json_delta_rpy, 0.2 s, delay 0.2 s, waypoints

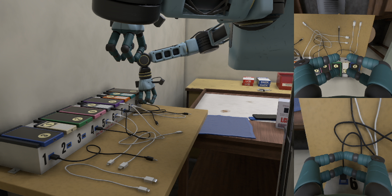R 497 -304 873, -11 -3 -99, 0 100 -3, 0, tips 19 -3 109, 19 6 109, -19 6 108, -19 -5 108. L 364 195 1127, 7 0 -100, -1 100 0, 12, tips 19 14 109, 19 -14 109, -19 -14 109, -19 15 109. Base. Camera 79 779 1199, 36 -90 -24, -93 -37 -1

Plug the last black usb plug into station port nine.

{"right": {"position": {"x": 11.9, "y": 0.9, "z": 3.4}, "rotation": {"roll": 0.1, "pitch": -0.4, "yaw": -0.1}, "thumb": {"thumb_x": 0.0, "thumb_y": 12.9, "thumb_z": -11.9}, "index": {"index_x": 0.0, "index_y": -19.9, "index_z": -20.9}, "middle": {"middle_x": 0.0, "middle_y": -17.0, "middle_z": -17.0}, "ring": {"ring_x": 0.0, "ring_y": 16.9, "ring_z": -17.0}}, "left": {"position": {"x": 0.5, "y": -0.5, "z": 0.2}, "rotation": {"roll": 0.0, "pitch": 0.3, "yaw": 0.1}, "thumb": {"thumb_x": 0.0, "thumb_y": -0.1, "thumb_z": 0.0}, "index": {"index_x": 0.0, "index_y": -0.3, "index_z": 0.2}, "middle": {"middle_x": 0.0, "middle_y": -0.7, "middle_z": -0.5}, "ring": {"ring_x": 0.0, "ring_y": -0.1, "ring_z": 0.1}}, "base": {"forward": 0.3, "left": 0.0, "turn_left": 0.0}}
